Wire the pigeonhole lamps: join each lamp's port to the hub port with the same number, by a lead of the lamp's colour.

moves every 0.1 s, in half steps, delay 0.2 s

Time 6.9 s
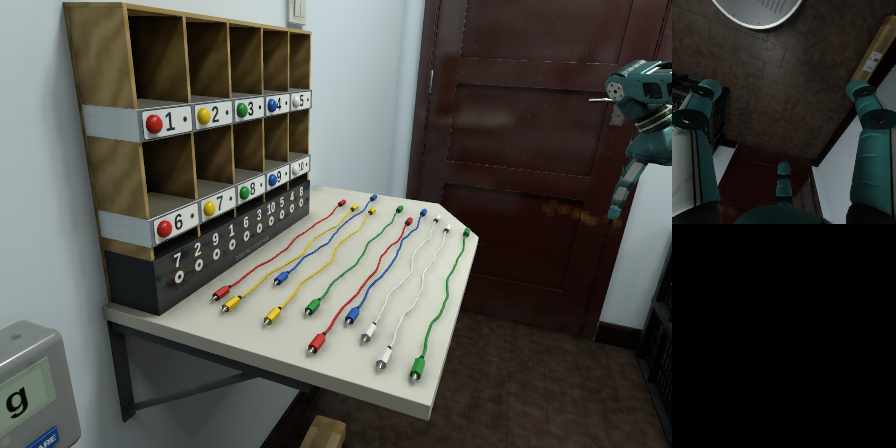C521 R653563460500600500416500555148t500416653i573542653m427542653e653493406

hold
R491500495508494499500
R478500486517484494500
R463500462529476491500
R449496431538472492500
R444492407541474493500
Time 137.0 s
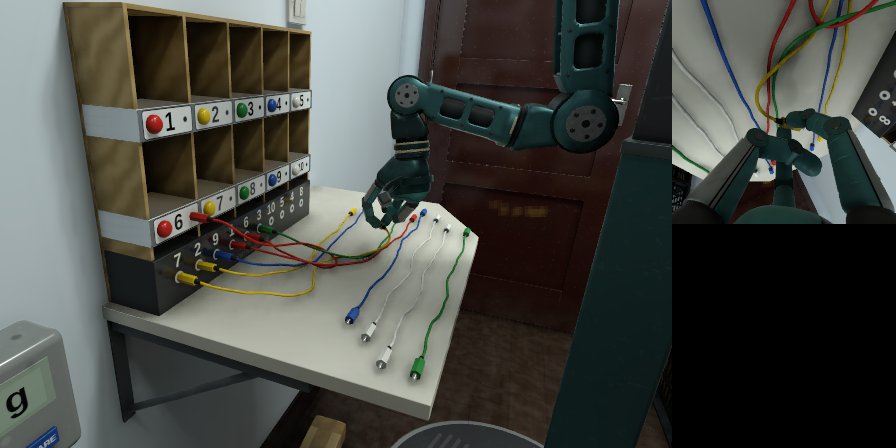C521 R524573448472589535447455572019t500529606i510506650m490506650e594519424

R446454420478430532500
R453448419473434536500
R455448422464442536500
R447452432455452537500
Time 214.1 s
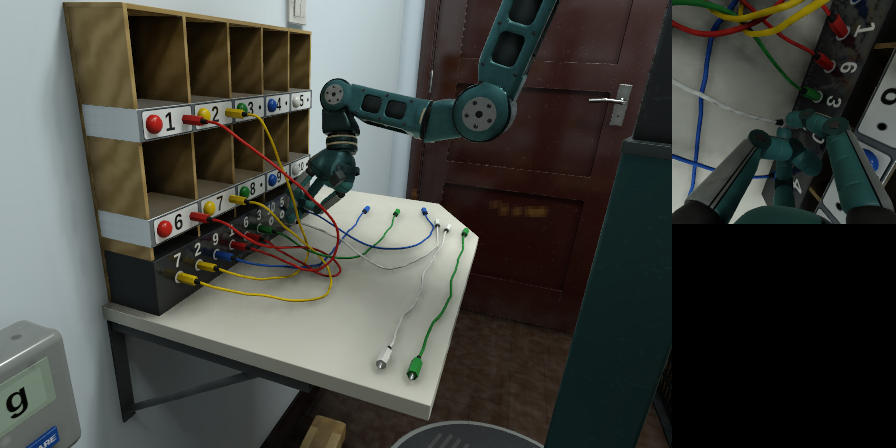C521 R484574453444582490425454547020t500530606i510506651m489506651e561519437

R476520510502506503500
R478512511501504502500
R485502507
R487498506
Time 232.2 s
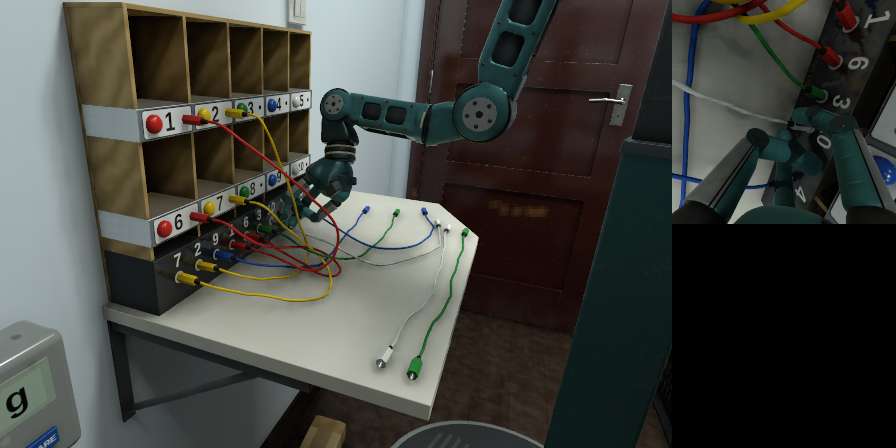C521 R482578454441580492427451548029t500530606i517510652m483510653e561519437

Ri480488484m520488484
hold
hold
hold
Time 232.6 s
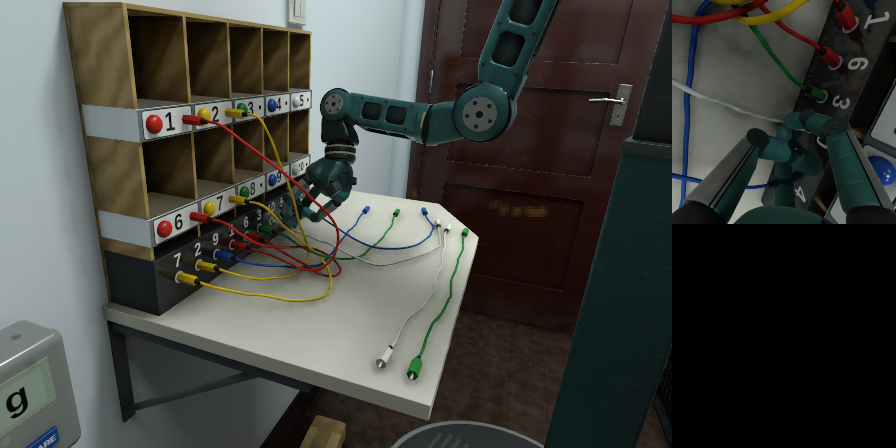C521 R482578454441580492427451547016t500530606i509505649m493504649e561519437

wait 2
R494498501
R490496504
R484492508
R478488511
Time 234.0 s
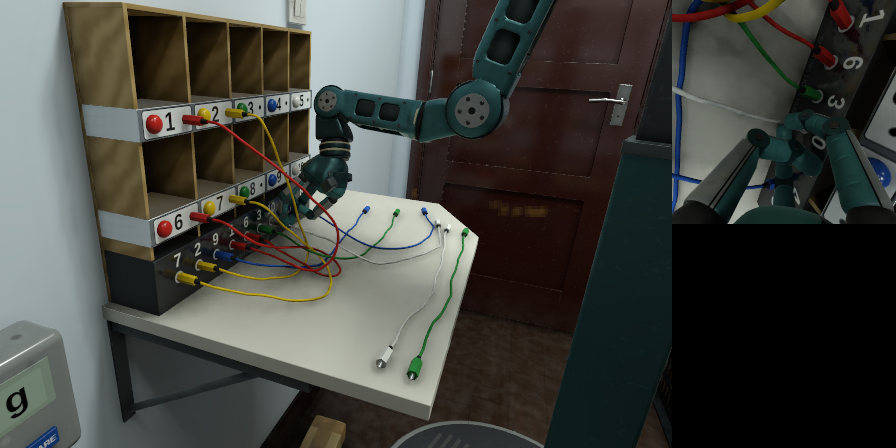C521 R480577454443581491425453547015t500530606i508505648m493504648e558518439

hold
R465490519
hold
hold
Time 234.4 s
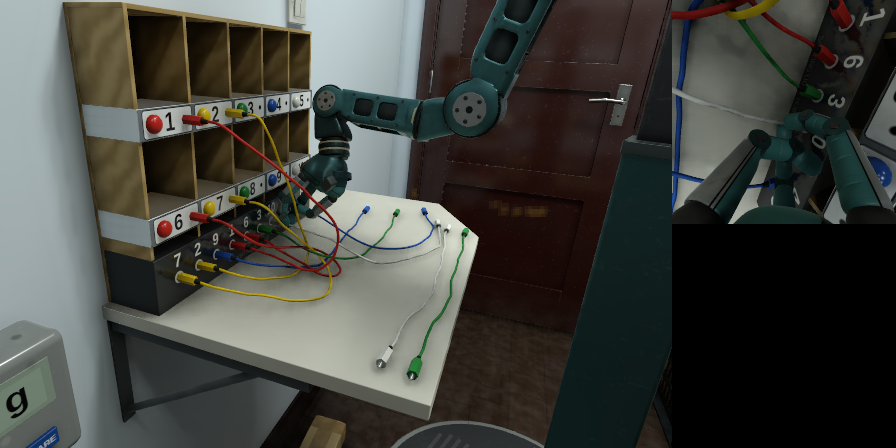C521 R480577455444582490425454547015t500530606i508505648m493504648e557517439

R464488517
R463488516
hold
R464492517
R476496510
R490498504
R498500501
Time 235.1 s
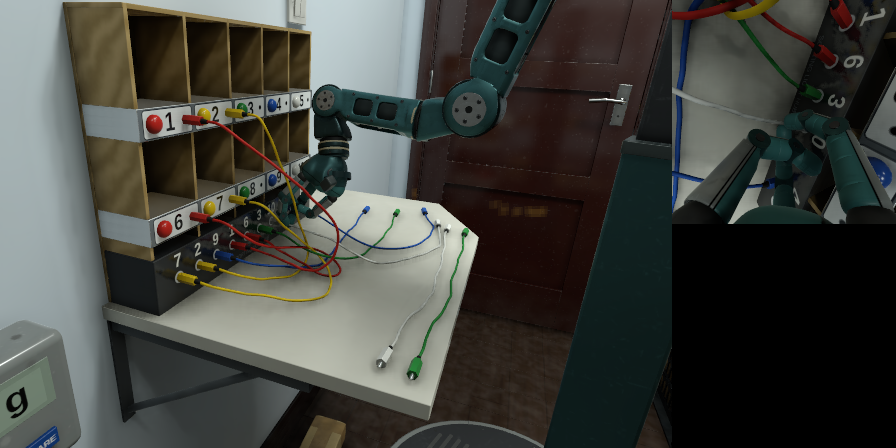C521 R480577455444582490425454547015t500530606i508505648m493504648e557517439

R502502499
R502502499
R502500499
hold
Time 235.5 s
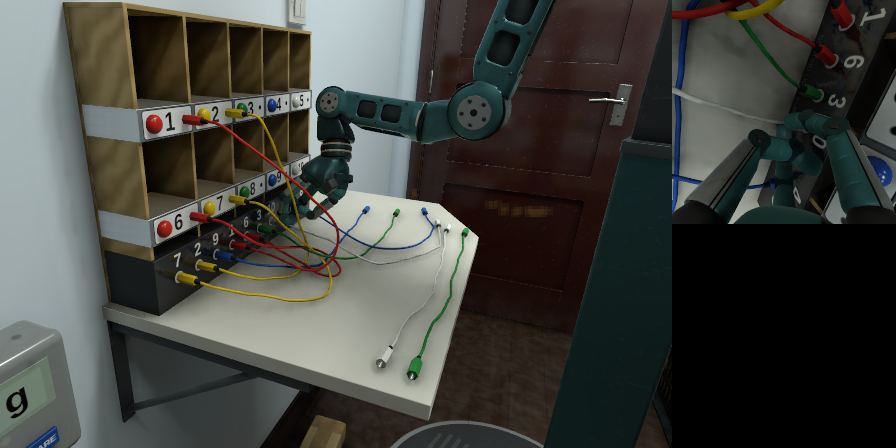C521 R480577455441581491426452547015t500530606i508505648m493504648e560518438

hold
Ri497498496m502499497
Ri510506499m490506499
hold
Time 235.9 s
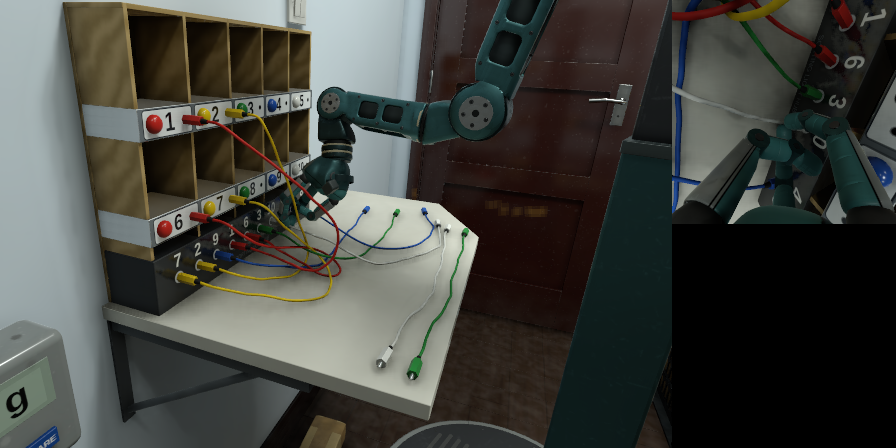C521 R480577454441580492427451547015t500530606i508505648m493504648e560518438

Ri510506498m489506498
Ri507504502m492505503
Ri502501504m497502505
Ri498499504m502499504
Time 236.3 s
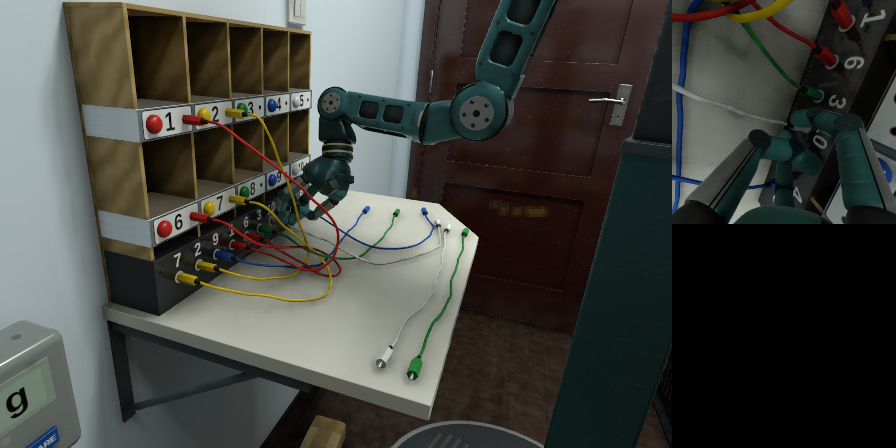C521 R480577454441580492427451547028t500530606i517510647m485509646e560518437

Ri497498504m503499504
Rm502499502
hold
hold
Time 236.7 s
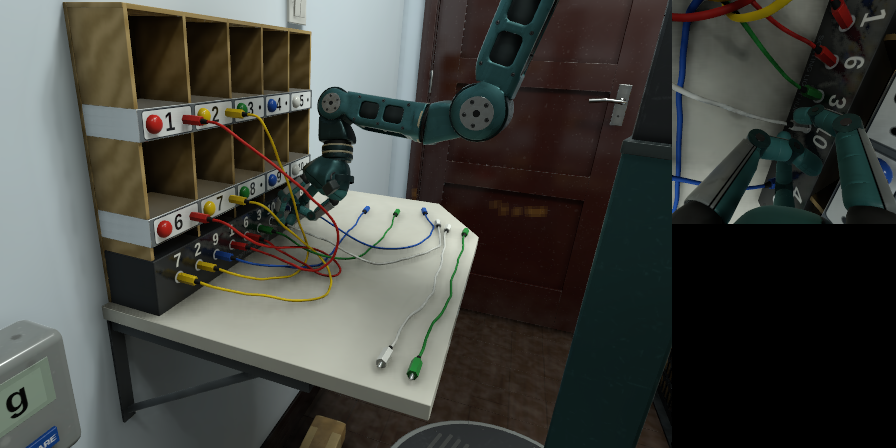C521 R480577454441580492427451547031t500530606i518510651m482510651e560518437

R519482500
R540466497501496502500
R566460485506476513500
R585458474511454526500
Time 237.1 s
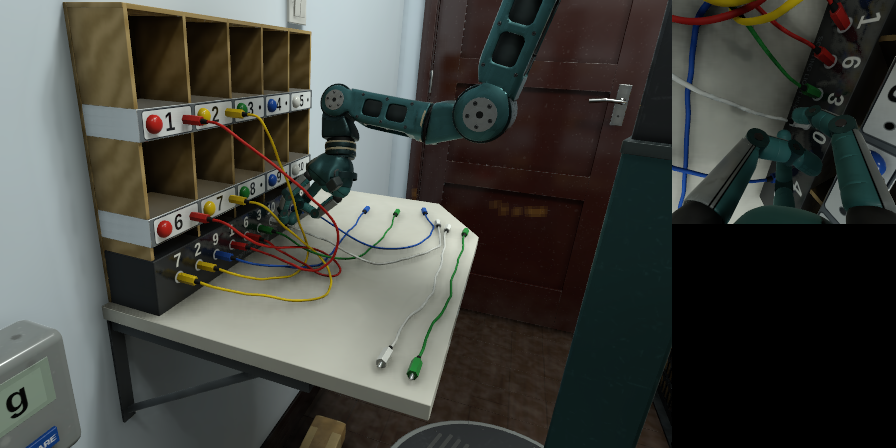C521 R483575454441580492427451547030t500530606i517510652m483510653e562519437

R590446466517442532500
R580430463521440534500
R557414463526440535500
R534402463530442538500
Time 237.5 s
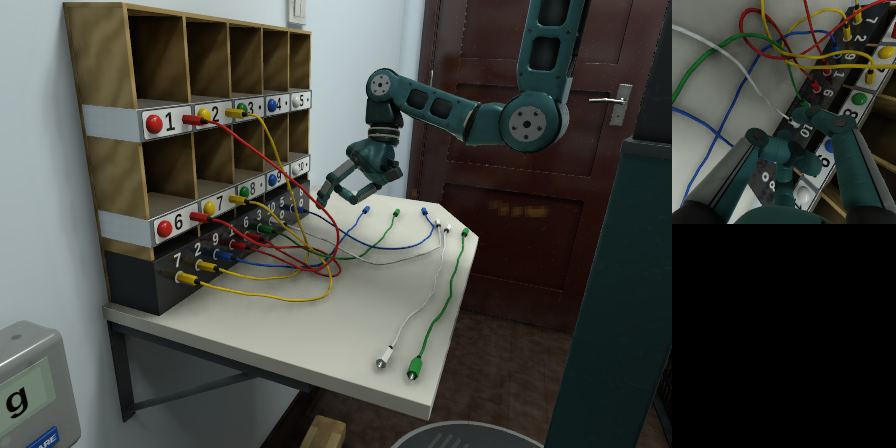C521 R501563448432569477427434516030t500530606i517510652m483510653e578521428

R521404454529440536500
R517416443527438533500
R516434427524434528500
R519454413518432522500
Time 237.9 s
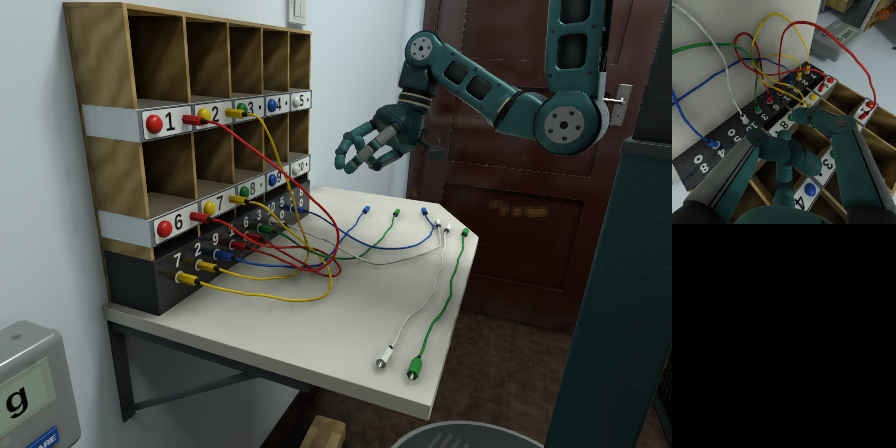C521 R508543438429558459450418471030t500530606i517510652m483510653e589519420

R526478404513430513500
R534500402510428505500
R544530407506436494500
R549556419503448482500
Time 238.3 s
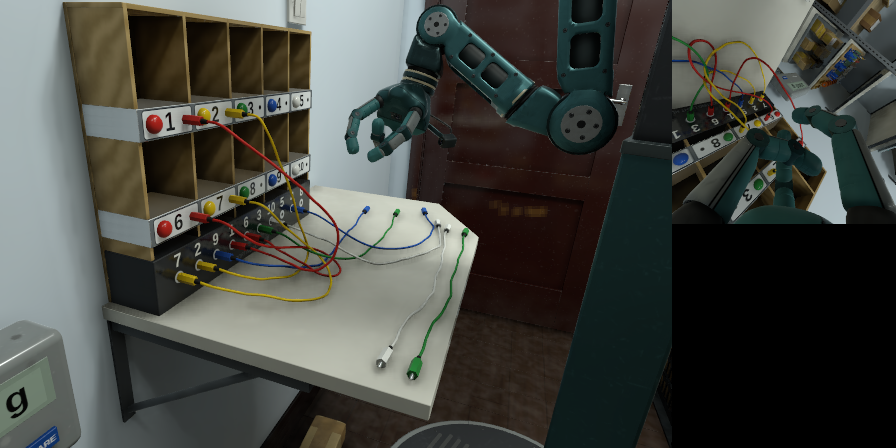C521 R514535418450556434485419443030t500530606i517510652m483510653e593519421

R551578434506462471500
R548590447511476465500
R536598452517488466500
R517598447523498472500
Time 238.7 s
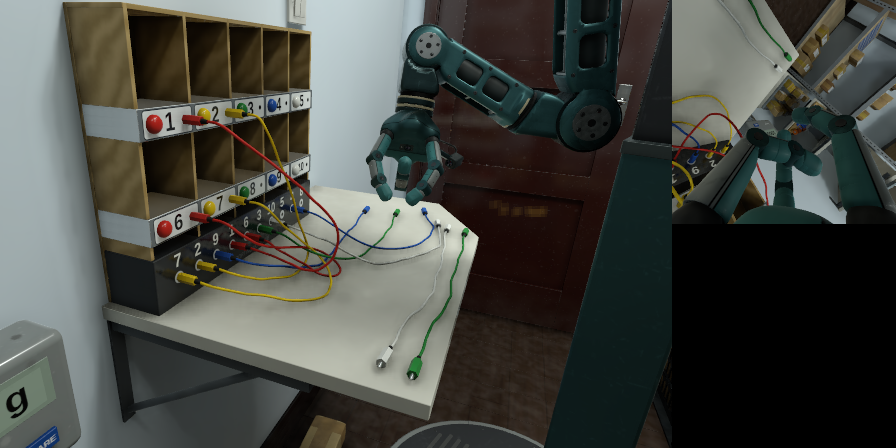C521 R526549401485564425494424436030t500530606i517510652m483510653e595519426

R486580431524510485500
R458558413522518498500
R454542402519522505500
R461532402516524507500
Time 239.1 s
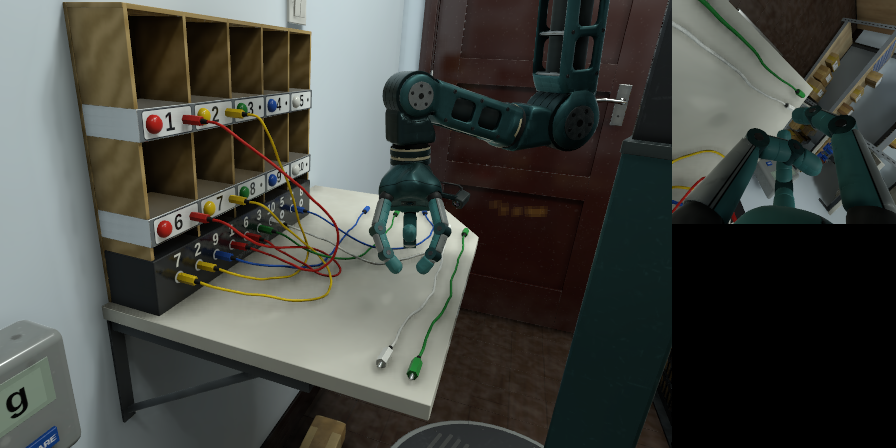C521 R527568388496577436481437425030t500530606i517510652m483510653e590520432

R476524419510522508500
R485516441507518507500
R493506469
hold
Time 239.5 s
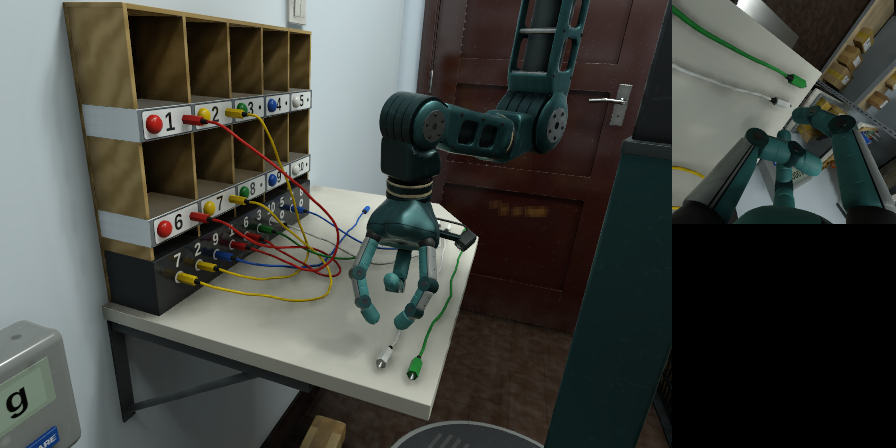C521 R519575369482583447471444422030t500530606i517510652m483510653e577520428

hold
hold
hold
R506518506506506499500
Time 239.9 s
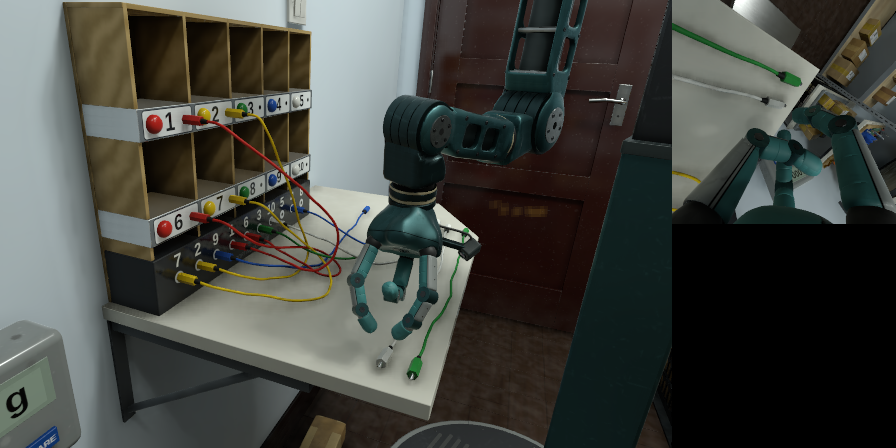C521 R519576366480583448470444423030t500530606i517510652m483510653e575520426

R511534510510510496500
R509540506508508498500
R504538502
R501528502
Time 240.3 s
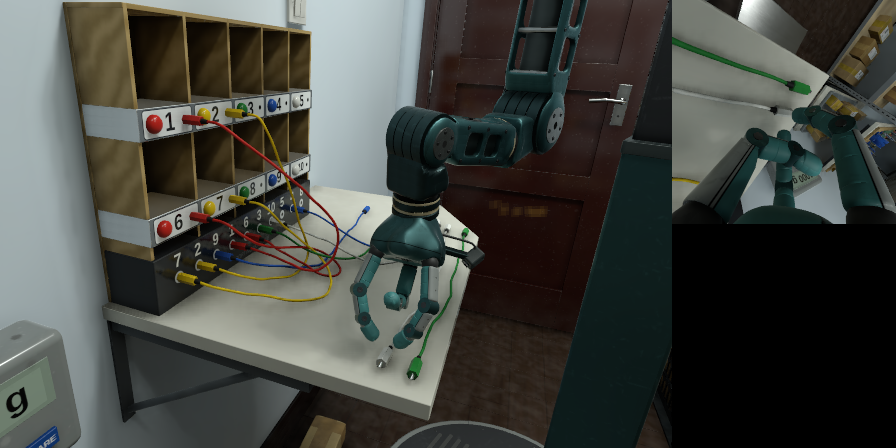C521 R520581368479585453465448422030t500530606i517510652m483510653e575520426

R500516500
hold
hold
Ri500500501
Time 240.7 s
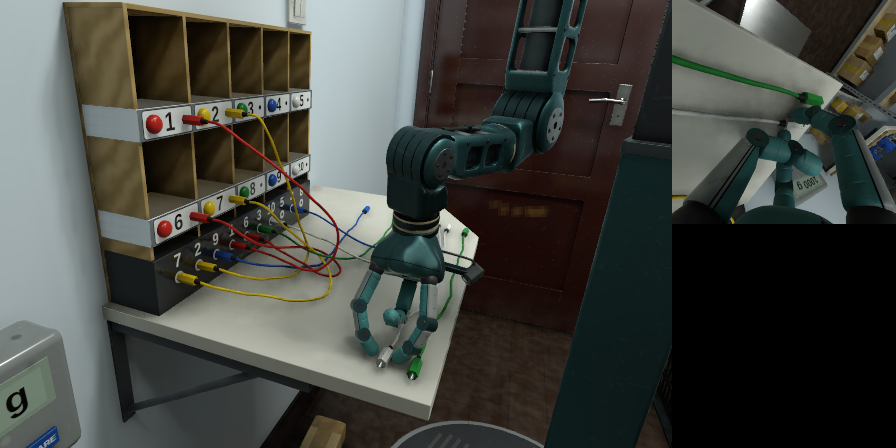C521 R520585368479586453465448422030t500530606i517510652m483510652e574520426

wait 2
R500500500
R500498500i502501502
R500498500i502501501
hold
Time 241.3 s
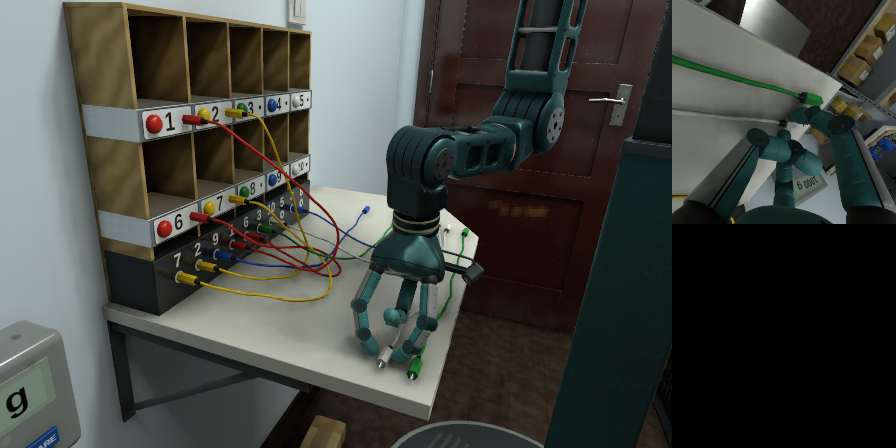C521 R520585368479586453465449422030t500530606i517510653m483510653e574520426

Ri501501499
Ri500500499
Ri492496499m508495500
Ri478487487m522488487
Rm522488486
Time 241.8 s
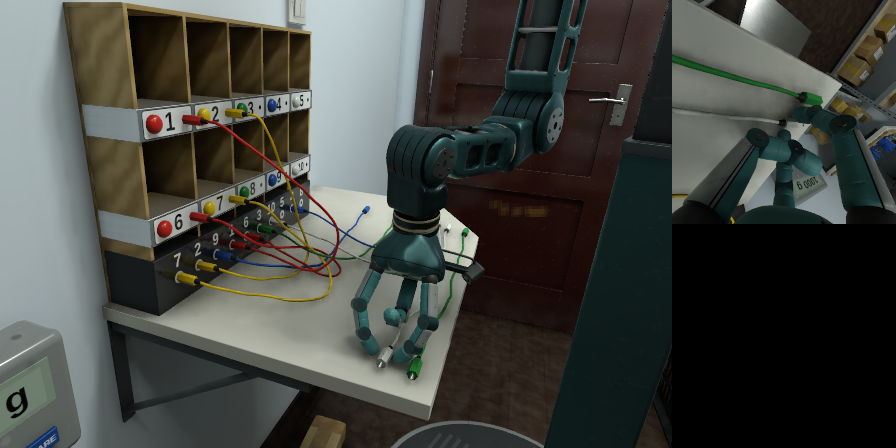C521 R520585368479586453465449422031t500530606i518510653m483510653e574520426

Ri479488485m521488485
Ri479488485m521488485
hold
hold
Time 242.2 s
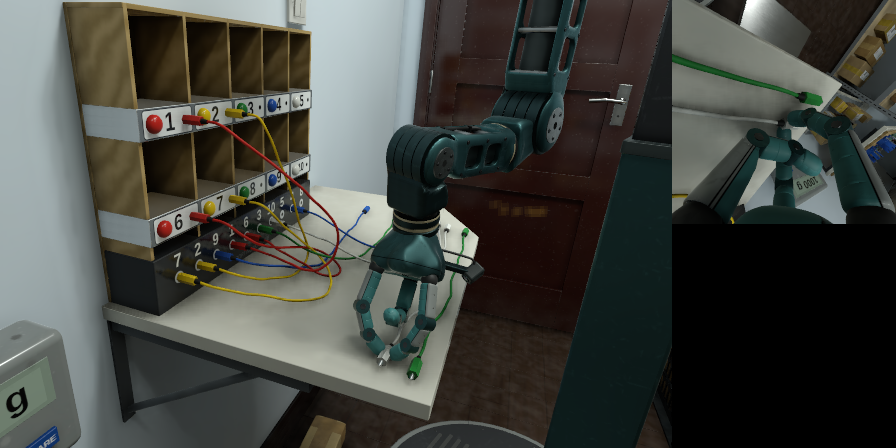C521 R520585368479586453465449422021t500530606i512507651m489506650e574520426

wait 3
R500498500
R500494500
R501476502497500499500
R501454506493498497500
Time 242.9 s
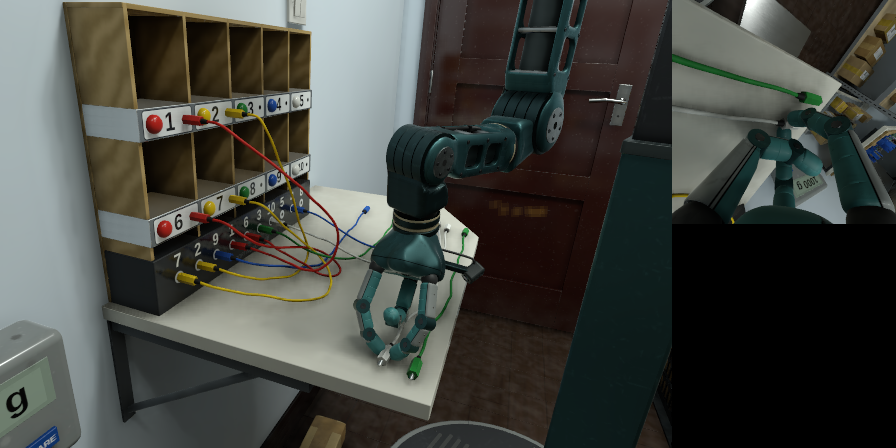C521 R520585368479586453465449422021t500530606i512507650m489506650e574520426

R504428526478492495500
R508408547461484494500
R513396560453482500500
R515394566454482509500
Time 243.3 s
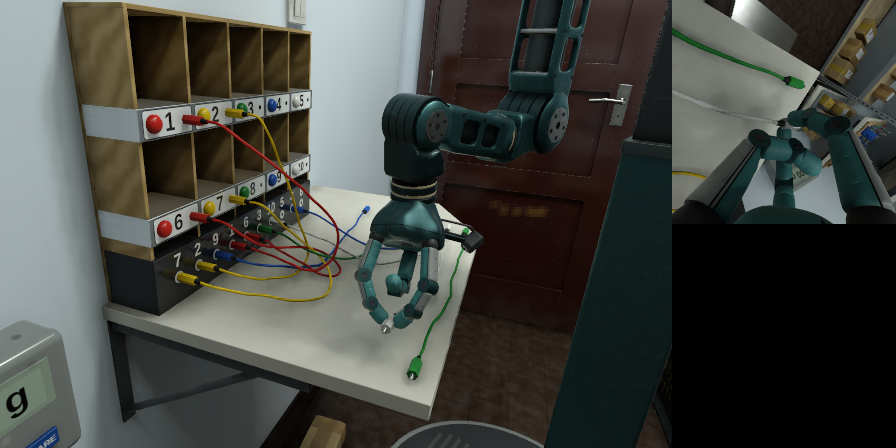C521 R521572371483580443466441427021t500530606i512507650m489506650e577520428

R510398574462488519500
R501404582472498527500
R484418589483512529500
R469434599494524529500
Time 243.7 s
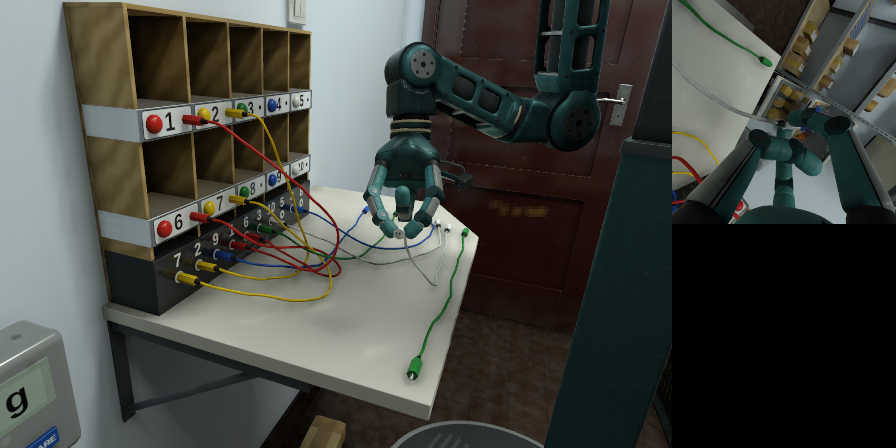C521 R523549386484558420480419445021t500530606i512507650m489506650e590520431

R460450607502538522500
R459464612505550516500
R462484617503562505500
R469504618500570493500
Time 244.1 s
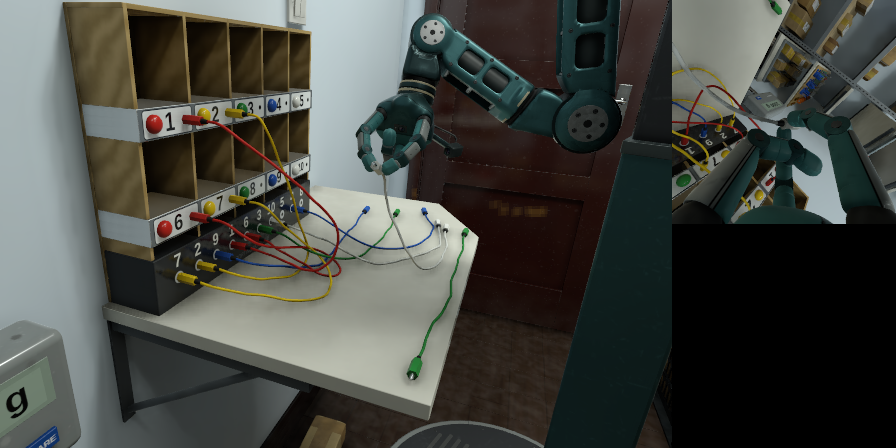C521 R516535408457550424485414452021t500530606i512507650m489506650e595519423

R474526610495574484500
R476546599491576477500
R471568590488574470500
R466582582488570465500
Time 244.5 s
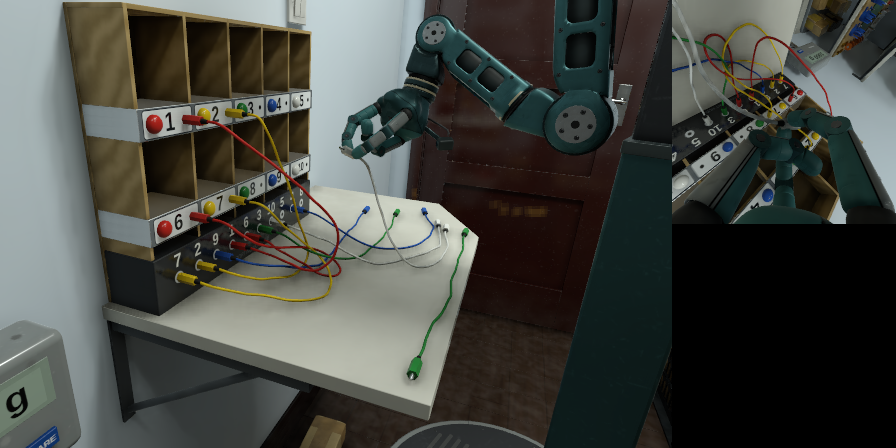C521 R509538433429553454458415468021t500530606i512507650m489506650e592519419

R458590573490564461500
R449592566497562460500
R442590562503560458500
R439580554508556460500
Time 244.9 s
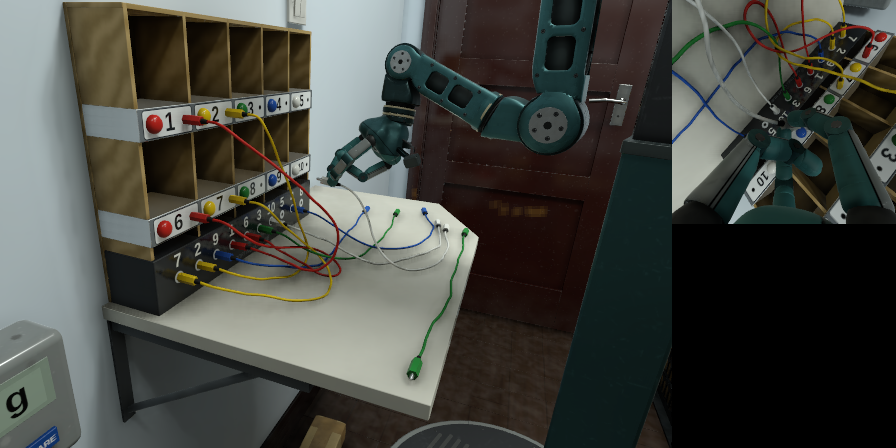C521 R500556451430570486429429504021t500530606i512507650m489506650e584520424

R447560540511546465500
R464540525512532474500
R481520511508516486500
hold
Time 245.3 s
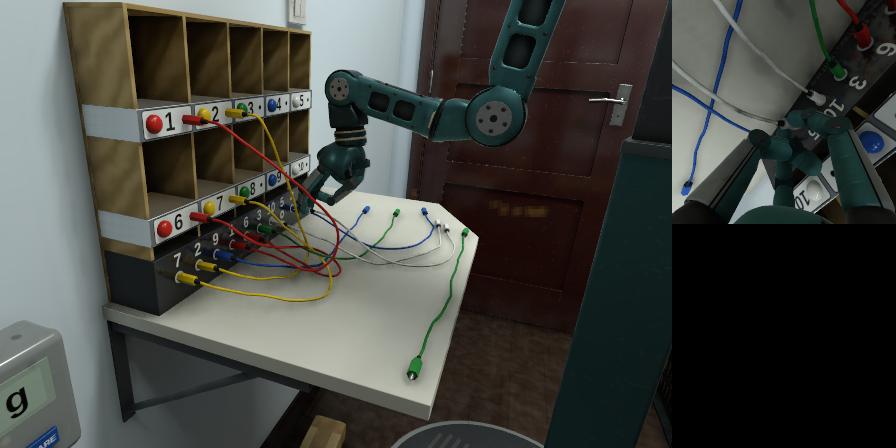C521 R489573462451586514419449529021t500530606i512507650m489506650e565519434

hold
hold
hold
hold
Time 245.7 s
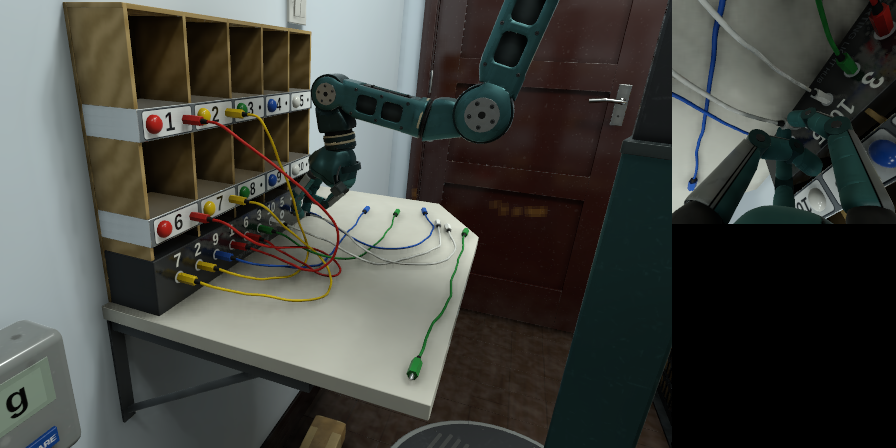C521 R488574463455588518418452532021t500530606i512507650m489506650e560519435

hold
hold
hold
hold
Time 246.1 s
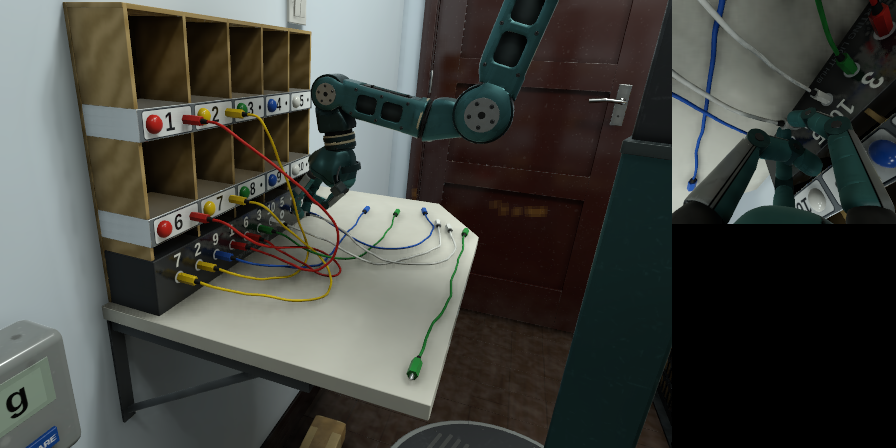C521 R488574463455588518418452532021t500530606i512507650m489506650e561519435

hold
hold
R488512507502498508500
R479520515504494514500
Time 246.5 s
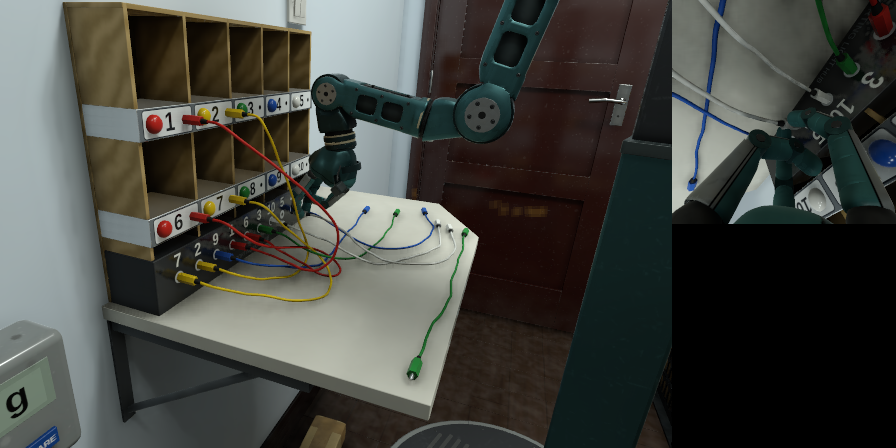C521 R488574463455588518418452532021t500530606i512507650m489506650e561519435

R482514513
R485504507
R484498505
R484498505
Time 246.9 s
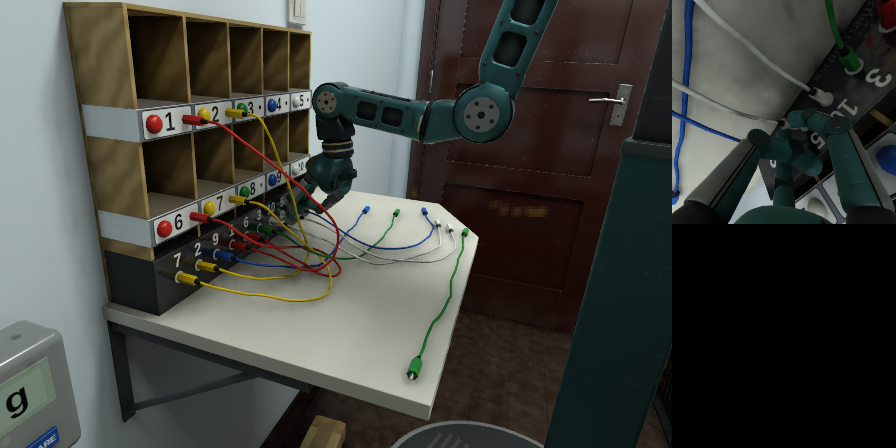C521 R484577466449584518421446529021t500530606i512507650m489506650e561519435

R489498505501500502500
hold
hold
R487500506
